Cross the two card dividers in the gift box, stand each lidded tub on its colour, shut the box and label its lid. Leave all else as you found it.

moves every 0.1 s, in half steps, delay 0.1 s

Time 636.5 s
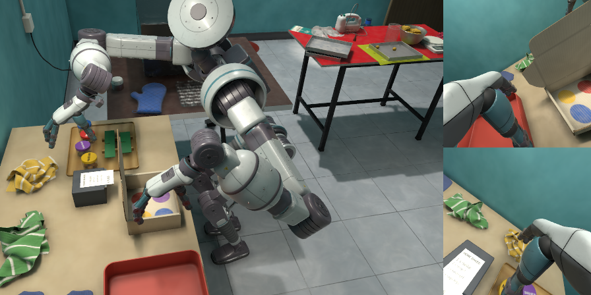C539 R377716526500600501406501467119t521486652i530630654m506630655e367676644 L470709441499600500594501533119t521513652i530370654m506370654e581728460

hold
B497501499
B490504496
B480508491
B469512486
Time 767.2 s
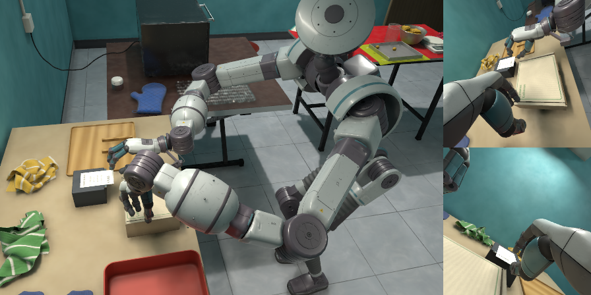C539 R418736513433572482430431481023t521536653i530579654m506579654e491710643 L450725452512599488571483431045t521475653i530409655m506409655e564702415

R473524491503500488500
R475516492501500492500i500499500m500499500e493492486
R482508497t500504500i500495500m500496500
R488504497
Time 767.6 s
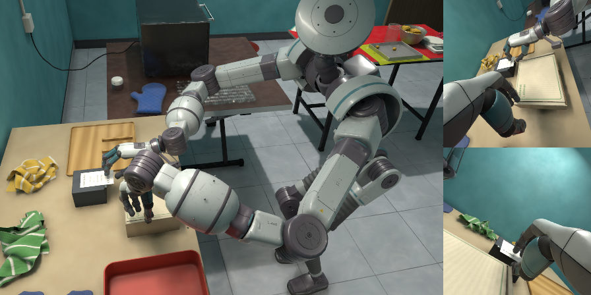C539 R414741512439578483425437480023t521536653i530579654m506579654e490710640 L451725451512599488571483431045t521475653i530409655m506409655e564702415

Ri500495500m500496500
Rt500503500i500495500m500496500
Ri500495500m500501500
Rt500503500i500495500m500501500
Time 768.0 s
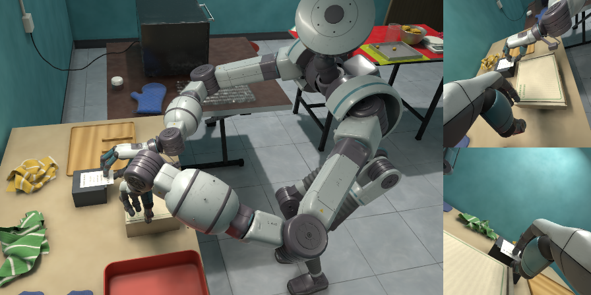C539 R412742511439578483425437480014t521540653i530573655m506575654e490710639 L451725451512599488571483431045t521475653i530409655m506409655e564702415

Rt501500500i500499499m500499500
Rt500503499i500497498m500497499
Rt501506498i500495498
Rt500505499i500496499
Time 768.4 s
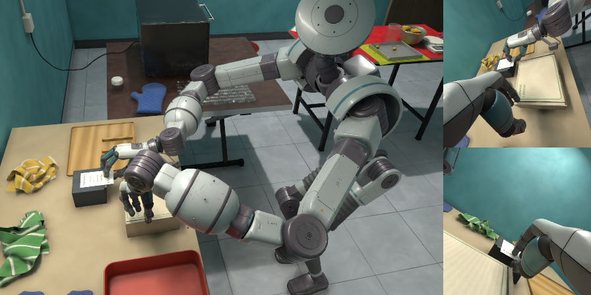C539 R412742511439578483425437480012t522541653i530571654m506575654e490710639 L451725451512599488571483431045t521475653i530409655m506409655e564702415

hold
Rm500498500
Rt500504499i500496499
hold
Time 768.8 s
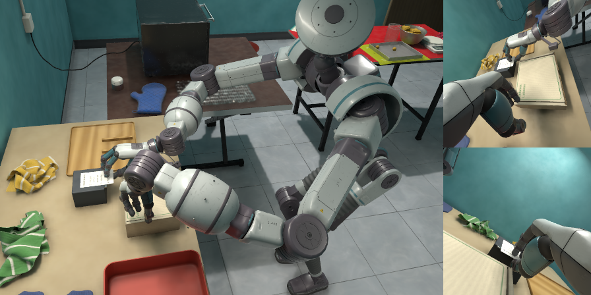C539 R412741511439578483425437480010t521542653i530571654m506574654e490710639 L451725451512599488571483431045t521475653i530409655m506409655e564702415

hold
R498500499498500504500
R498498499499500508500
R498494499497500512500t501505499i499496499m500498500
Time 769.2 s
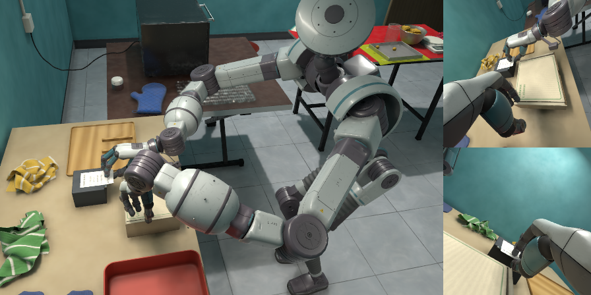C539 R412741511439577483425437480009t521543653i530570654m506573654e490710640 L451725451512599488571483431045t521475653i530409655m506409655e564702415

R497492501496500516500t501505499i499496499
R497492501496500516500t501506499i500496499m500498500
R497494501497500512500t501506499i500496499m500498499
R498496499i500496499m500498499
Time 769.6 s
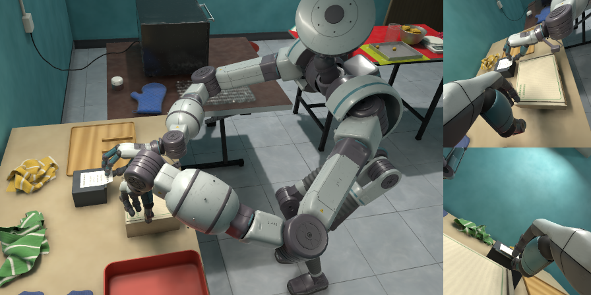C539 R412739511432570481432429482003t522546652i529567654m506571654e491713640 L451725451512599488571483431045t521475653i530409655m506409655e564702415

R498500499i500495498m500498499
hold
Ri500495498m500498500
hold
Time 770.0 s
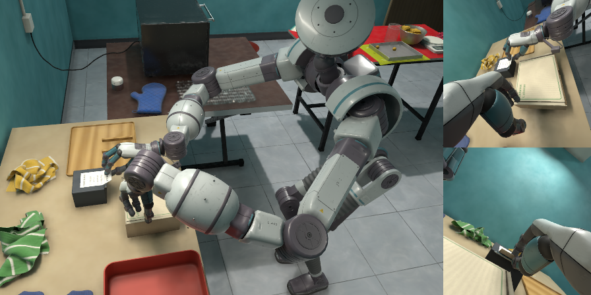C539 R412739511430569481434427482000t522548652i530566654m506569653e492713640 L451725451512599488571483431045t521475653i530409655m506409655e564702415

R498498499499500502500t500504499
R498494499e496492498
R498486499500500504500i500495499
R498476499500500506500
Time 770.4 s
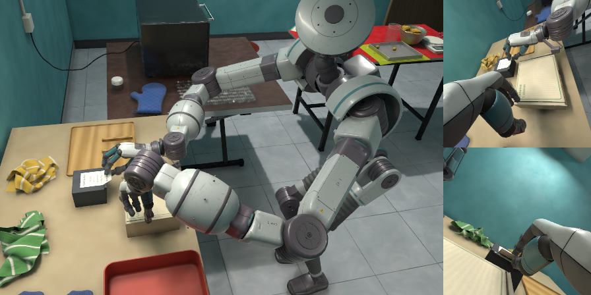C539 R412738511429568481434427482000t522548652i530566654m506567653e491713640 L451725451512599488571483431045t521475653i530409655m506409655e564702415

R502464501499500508500
R504454502498500510500t500505499i499495498m500499500e497488507
R510446502496500514500e497486507
R515446500496500516500t500502499i500497499e498490506
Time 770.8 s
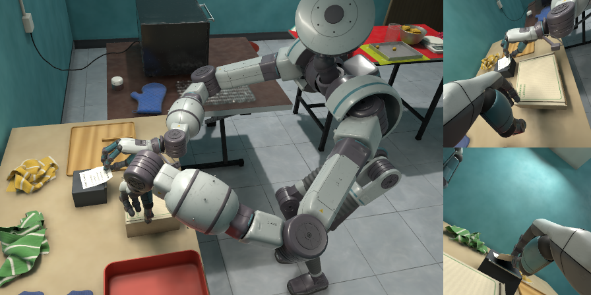C539 R411733511426565480438424483000t522549652i530564654m506567653e491711641 L451725451512599488571483431045t521475653i530409655m506409655e564702415

R529456493496500514500i500497499e499498502
R549470482498500510500e499506493
R573484470498500506500t501501500e501516481 Le502494496
R592494463498500504500t501503500e503522473
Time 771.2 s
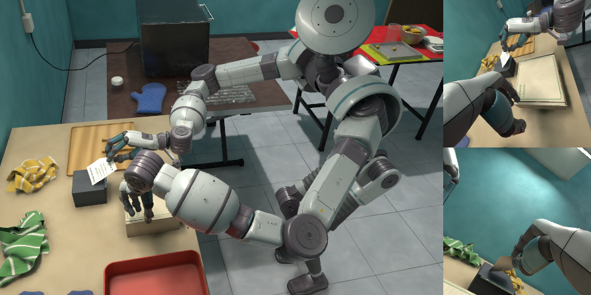C539 R416722510421557478445418485000t521549651i530564654m506566653e490710641 L451725451512599488571483431045t521475653i530409655m506409655e564702415

R600500458498500504500t501504499i500496499e504526465 L500498500
R603502457e505528458
R600504460501500503500t501505499i500495499m500499500e506528455
R592502463501500503500e506526455
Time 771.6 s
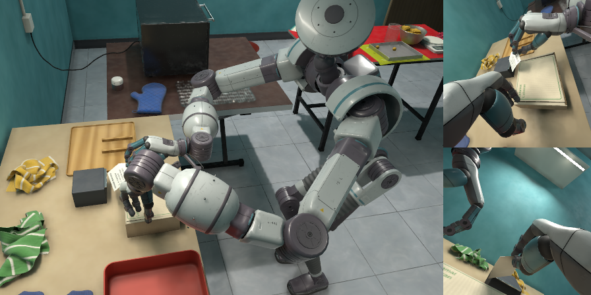C539 R437721502419554477448416486000t521549652i530564654m506566653e491715634 L451725451512599488571483431045t521475653i530409655m506409655e564701415

R571502471e505520463
R548502479t501506498i499494498m500499500e503514473
R522502490m500498500e502506486
Re500502494
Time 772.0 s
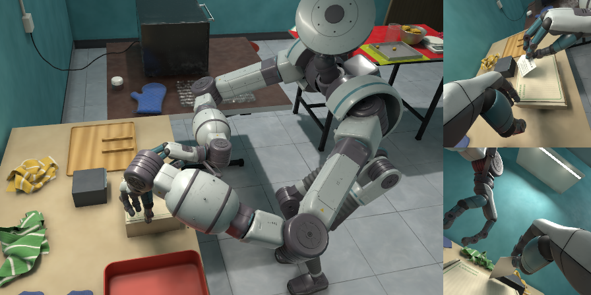C539 R452721496418553477449415485000t521549652i530564654m506565653e492719627 L451725451512599488571483431045t521475653i530409655m506409655e564701415

hold
R500500500
hold
hold
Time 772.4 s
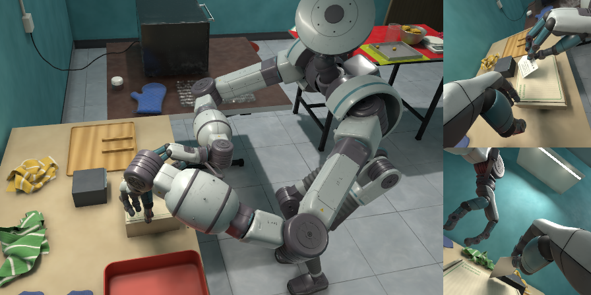C539 R453721496418553478449415485000t521549652i529564654m506564653e492720626 L450725451512599488571483431045t521475653i530409655m506409655e564701415

hold
R500500500496502500500
R500500500490504498500
R500502500483508495500
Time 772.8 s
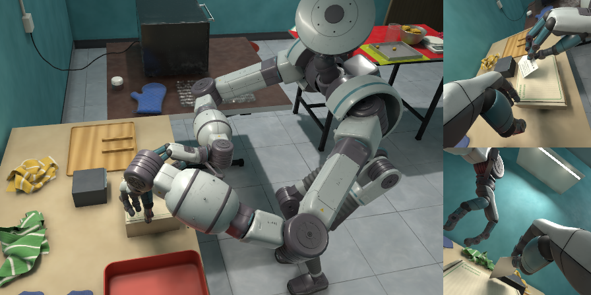C539 R453721496418553477449415487000t521549652i529564654m506564653e493720626 L451725451512599488571483431045t521475653i530409655m506409655e564701415

R499500502479510493500
R500500500474514494500e513528475
R500498500473514493500
R500502500471514492500
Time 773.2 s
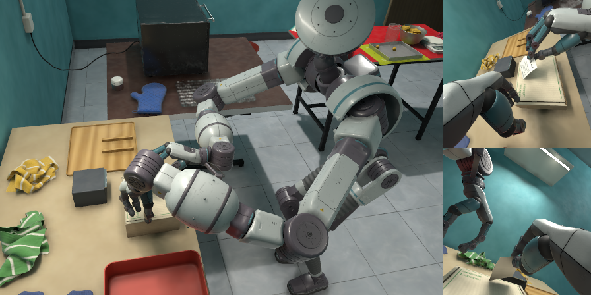C539 R453721496419553475445417502000t521549652i529564654m506564653e495725623 L451725451512599488571483431045t521475653i530409655m506409655e564701415

R499502502472514490500
R499500502473514493500e516528472
R500500500476514494500
R500500500483512495500
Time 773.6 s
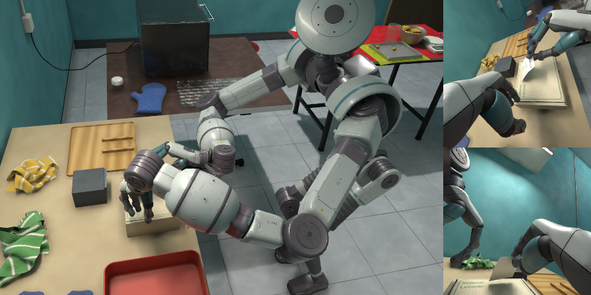C539 R453721496420553472441423524000t521549652i529564654m506564653e499732618 L451725451512599488571483431045t521475653i530409655m506409655e564701415

R500500500489508495500
R500500500494504500500
hold
R500500500500500500500
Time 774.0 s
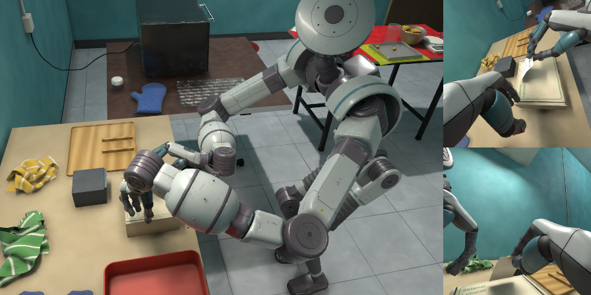C539 R453721496420553472440428535000t521549652i529564654m506564653e501735614 L451725451512599488571483431045t521475653i530409655m506409655e564701415

hold
hold
hold
R502506501 L497502512t500498500i500503500m500502500
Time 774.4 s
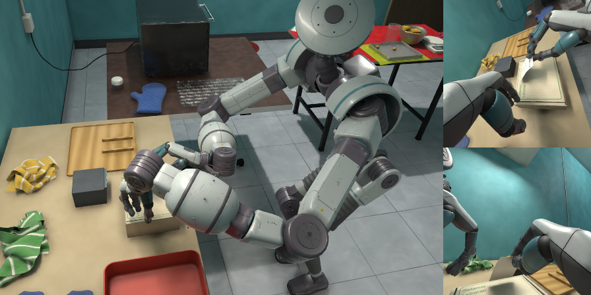C539 R453721496420553472440428535000t521549652i529564654m506564653e501735614 L451725451512599488571483431045t521475653i530409655m506409655e564701415

R504514502 L494502526t500496500
R508526501e506508507 L489506547t500499500i500501500
R511534500500498500500e508510508 L484506563t500499500i500501500m500501500
R513540499e511514509 L483510575
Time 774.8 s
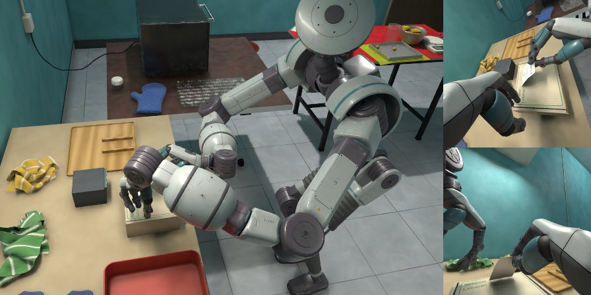C539 R454725496420553472440428535000t521549652i529564654m506564653e502736614 L449726458512599488571483431041t521472653i530411655m506411655e562702416

R514542502e514518508 L482512577
R514534502e512516507 L484518574
R514528502e510514507 L487524566
R513522501t503506499i500494498e507510505 L489530561
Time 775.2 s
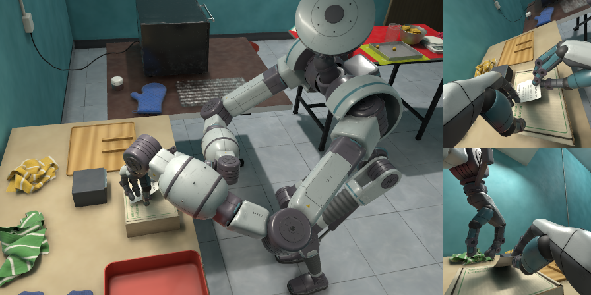C539 R457732496420553471440428534000t521549652i529564654m506564653e504739616 L445729473512599488571483431040t521472653i530412655m506412655e555704422

R510518502 L492534551
R508512501 L493530538
R506508502 L494526524
Rt502507498i499492497m500499500 L497522512
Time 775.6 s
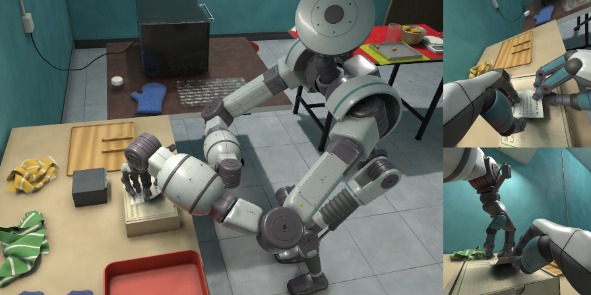C539 R459735496420553471440428534000t521549653i530564655m506564653e506741616 L444734482512598488571483431040t521472653i530412655m506412655e552708426

R502504501 L500520504
L501516498
L501516498
L501516498498502499500i500498500m500499500
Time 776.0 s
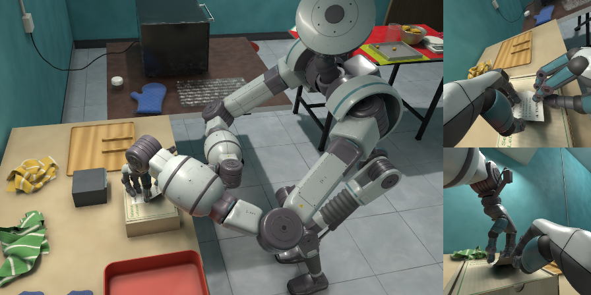C539 R459736497420553471440428534000t521550653i529564655m506563653e506742616 L443737484511599489571484431039t521472653i530414654m506413654e552709427

Li500497501
Li500496501m500498501
Lm500497501
Rt501505499i500494498
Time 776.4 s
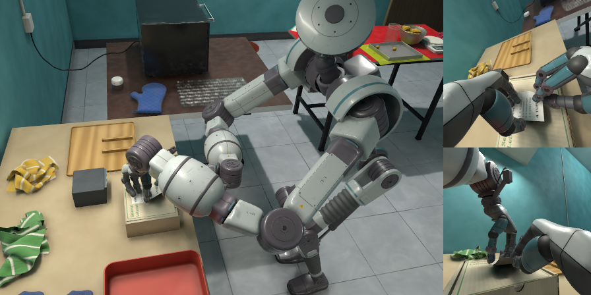C539 R459736497420553471440428534000t521550653i529564655m506563653e506742616 L443737484511599489571484431038t521472653i530414654m506413654e552710427

R500504500t500502500i500498500 Li500495502
Rt500499500i500501500m500501500 Lm500497501
R500506500 Li500494502
R500506500t500498500i500504501m500501500
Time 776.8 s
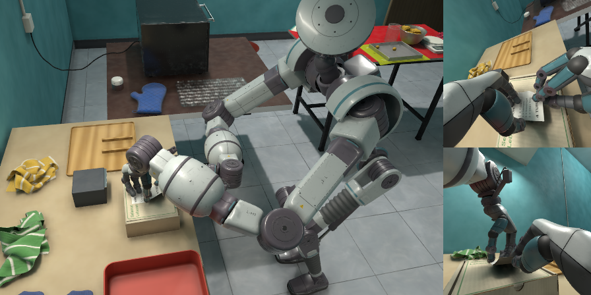C539 R460736497420553471440428534000t521549653i529565655m506564654e506742616 L443737484511599489571485431039t521472653i530414654m506412654e552710427

R504506502t500499500i500502500m500502500 Li500493501
R506506502t500497500i500507501m500503500
R508502501t500493499i500511498m500508500 Li500492501
R512498503t500491500i500516498m500509501 Li500491501
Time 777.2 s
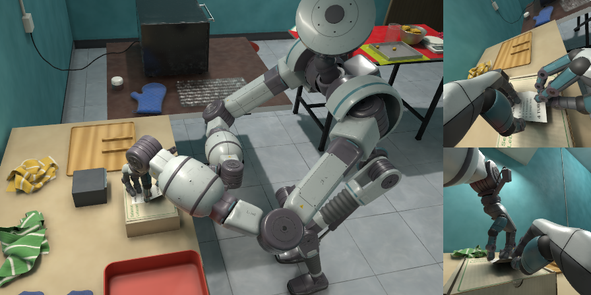C539 R460737497420553471440428534000t521545653i529564655m506567654e507742617 L443737484511599489570485431039t521472653i530414654m506412654e552710427

R514496502t501492500i500511500 Lm499498501
R519496501498498499500t501494499i500503500 Li500490501
R519496501t501496499e499498502 Li500489502m499497502
R519496501
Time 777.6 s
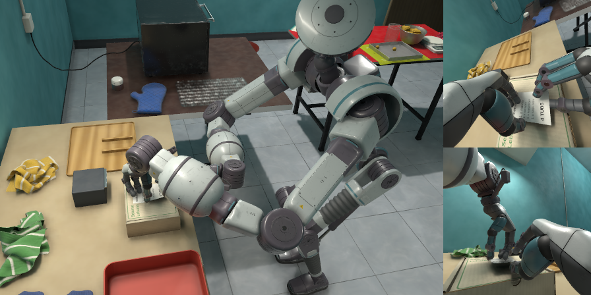C539 R462737498420553471440428535020t522536653i529577655m506575654e507743617 L443737484511599489570484430039t521472653i530414654m505412654e552710427

R516496503t500499500i501499500 Li499490502m500496502
R514498502t500501500
R511496500 Li499491501
Rt499502500
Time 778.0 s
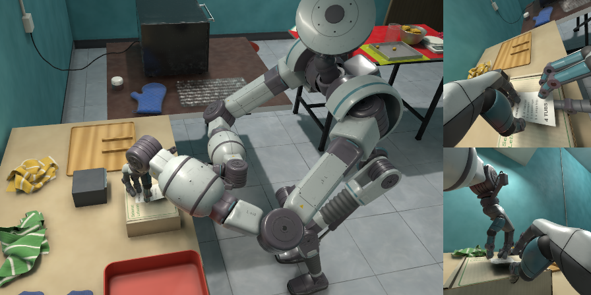C539 R464737498420553471440428535020t522535653i530575655m506575654e507743618 L443737484511599489570485430040t521472653i530412655m505412655e552709427

Rt499502500
Rt499503500
Rt500504500
Li499492501m501498500
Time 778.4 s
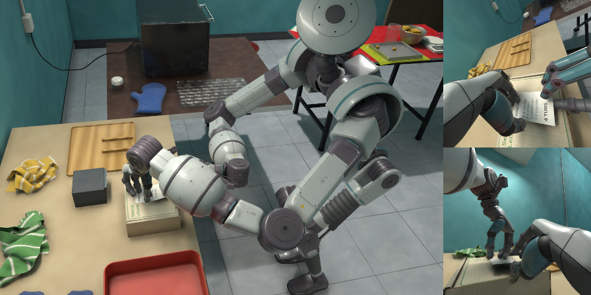C539 R466736498420553470440428535017t521538653i530575655m506575654e508743618 L444737484511599489570485431041t521472653i530411655m505411655e552710427

R494504500
R492504499
hold
hold
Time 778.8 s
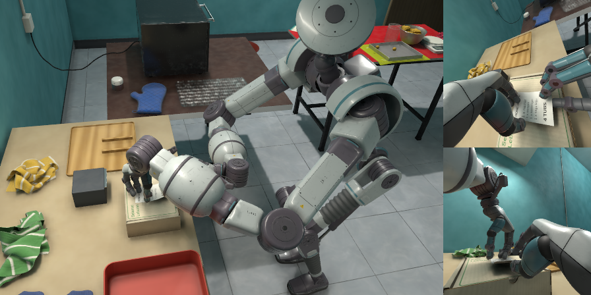C539 R465737498420553470440428535014t522541653i530575655m506575654e507743618 L443737484511599489570485431041t521472653i530411654m506410655e552710427

hold
R500502500 Li499492502m500499501
R506502500e514516502
R512502503e523526501 Lm499500500
R517502505e527530503 Lm499500500
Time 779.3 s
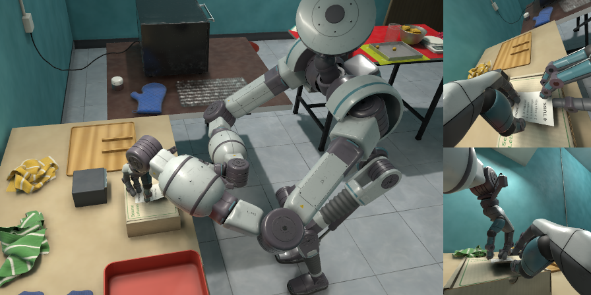C539 R466736499420553470440428535014t522541653i530575655m506575654e508744618 L443737484511599489570485430041t521472653i530412655m506410655e552709427

R525494508e532534502 L499514497
R532490516503500499500e535536509 L499510497m500501500
R520476541510498498500 L502500496
R500466567519496497500 L507490499i500492500
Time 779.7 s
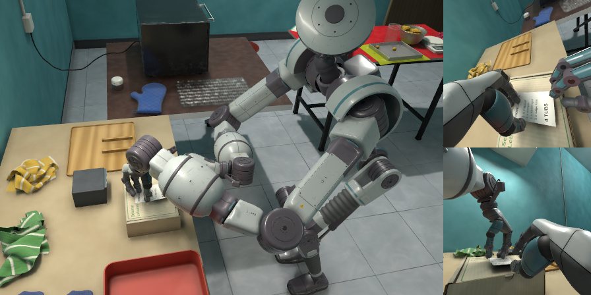C539 R471735500421553470439428534014t522541653i530575655m506575654e515751619 L443737484511599489570484430041t521472653i529411655m505411655e552709427

R482456588524496495500e475462585 L526488506
R478452597526496494500t500498500i500502500m500503500e469450593 L544490514i501502499
R475448600529496493500t500494500i500506500m500506500e469442598 L551500513i501506499
R474450598529494493500t500491500i500509500m500509500e476438598 L542508509i500507499
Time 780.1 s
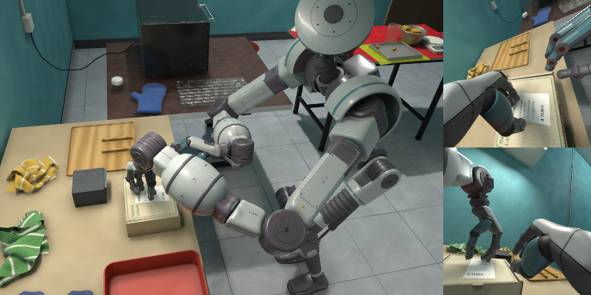C539 R469727517423560477436426521015t522540653i530575655m506575654e511745634 L448735485512599488570483431044t521472653i529404655m505411655e555709425

R472450597529494493500t500489500i500511500m500511500e480434598 L524518506
R470452596527494492500t500489500i500511500m500511500e485430598 L507522503
R473454590525496493500t500489500i500511500m500511500e491430592 L499516502i500501500
R477460579522496494500t500489500i500511500m500511500e497436579 L500508500
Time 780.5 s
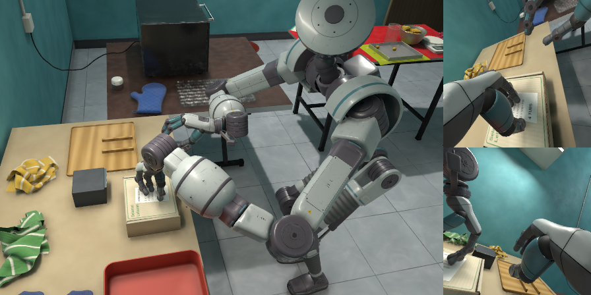C539 R464717537427567487432427503039t521529653i530587655m506588654e507732654 L454737487511599488570483431040t521472653i529412654m506412655e559711422

R486476548515498495500t500488500i500511500m500511500 L507496499
R491490520t500488500i500511500m500511500 L516486503
R497498503503500499500t500489500i500511500m500510500 L535484509
L551492513
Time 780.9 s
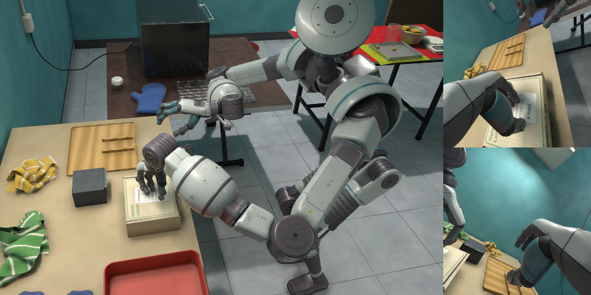C539 R461712549430571493430429493067t521515653i530601655m505602655e507723666 L455736487512599488570483431040t521472653i530412654m505412655e559711422

L543506512
L524518506e517502490
L506522502
L500520500
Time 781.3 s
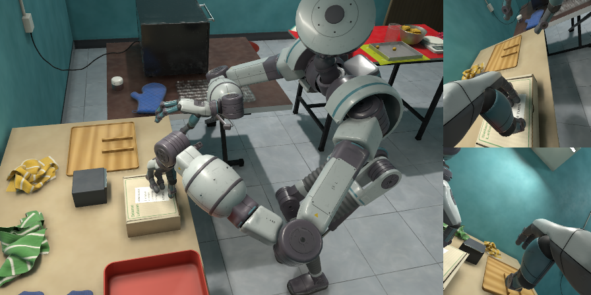C539 R461711549430571493430429493080t521508653i530609655m505608655e507723666 L463737489511599487570483431040t521472653i530412654m505412655e564712419

hold
L501512498i500498501
hold
Li501497501
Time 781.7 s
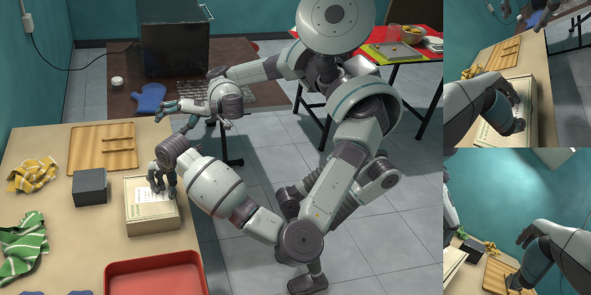C539 R461712549430571493430429493080t521508653i530609655m505608655e507723666 L463738489511599488570484431038t521472653i529414654m506413654e565712419

Li501496501m501498500
hold
Lm500498500
Li500495501
R501500498 Lm500498501
R503500499
Li500494501m500499501
hold
